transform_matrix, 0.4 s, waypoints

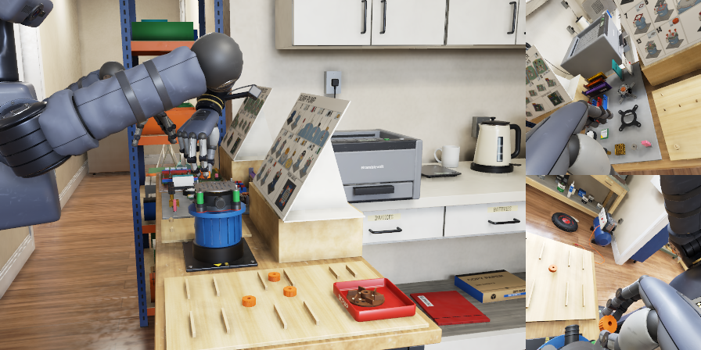R 423 -130 228, -3 -3 -100, -79 -61 4, 18, tips 15 27 125, 25 59 126, 6 61 125, -10 43 56, -22 41 51. L 472 304 240, 0 0 -100, -100 0 0, 96, tips 15 12 123, 21 -106 124, 4 -106 125, -13 -107 122, -28 -104 102. Base. Camera -62 -1149 446, 52 83 -20, 85 -53 -1
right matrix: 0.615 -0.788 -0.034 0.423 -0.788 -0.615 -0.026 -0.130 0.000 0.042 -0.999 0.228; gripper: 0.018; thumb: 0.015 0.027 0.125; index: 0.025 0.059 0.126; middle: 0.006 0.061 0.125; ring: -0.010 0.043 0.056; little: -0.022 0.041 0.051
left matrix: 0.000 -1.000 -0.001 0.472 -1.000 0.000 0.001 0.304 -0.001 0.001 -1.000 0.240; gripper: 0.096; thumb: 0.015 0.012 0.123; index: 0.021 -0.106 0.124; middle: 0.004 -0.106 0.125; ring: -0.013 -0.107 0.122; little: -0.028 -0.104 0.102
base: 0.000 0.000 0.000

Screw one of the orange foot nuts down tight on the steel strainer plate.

right matrix: 0.854 -0.520 -0.019 0.422 -0.521 -0.853 -0.033 -0.105 0.001 0.038 -0.999 0.213; gripper: 0.003; thumb: 0.018 0.041 0.121; index: 0.023 0.050 0.123; middle: 0.006 0.056 0.123; ring: -0.011 0.042 0.056; little: -0.021 0.041 0.052
left matrix: 0.000 -1.000 -0.001 0.471 -1.000 0.000 0.000 0.305 0.000 0.001 -1.000 0.240
